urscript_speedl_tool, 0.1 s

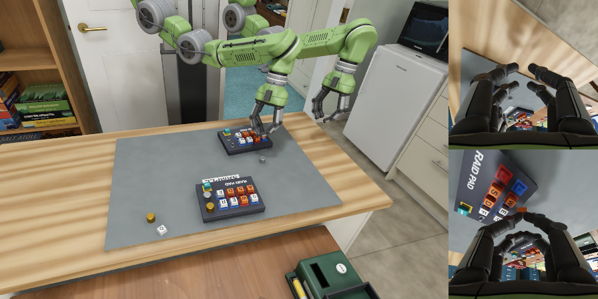R 140 455 661, -15 95 -27, 87 0 -50, 0, tips 19 -8 146, 18 8 147, -18 5 145, -18 -5 145. L 355 435 735, -17 97 -17, 70 0 -72, 14, tips 18 15 147, 18 -15 147, -18 -15 147, -18 15 147. Base. Camera 546, 3 63 78, 100 -4 0

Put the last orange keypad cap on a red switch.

speedl(in_tool([0.065, -0.076, -0.032, 0.34, -0.05, 1.12]), a=5) # right
rq_move(255) # right
set_thumb([0.000, 0.000, 0.000]) # right
set_index([0.000, 0.000, 0.000]) # right
set_middle([0.000, 0.000, 0.000]) # right
set_ring([0.000, 0.000, 0.000]) # right
speedl(in_tool([0.000, 0.000, 0.000, 0.00, 0.00, 0.00]), a=5) # left
rq_move(226) # left
set_thumb([0.000, 0.000, 0.000]) # left
set_index([0.000, 0.000, 0.000]) # left
set_middle([0.000, 0.000, 0.000]) # left
set_ring([0.000, 0.000, 0.000]) # left
set_base([0.000, 0.000, 0.00])
